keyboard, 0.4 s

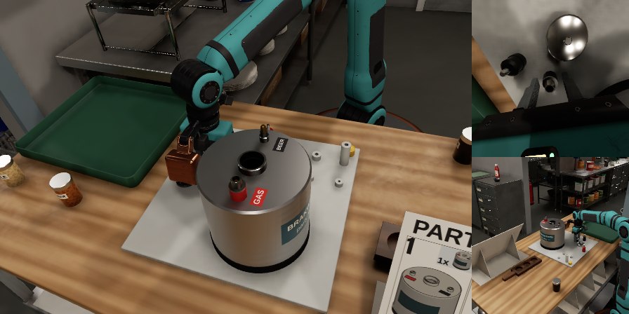R -124 621 622, 0 100 -1, 93 0 -36, 46. Base. Camera 652, -8 70 71, 99 11 0

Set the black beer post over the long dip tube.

> x45
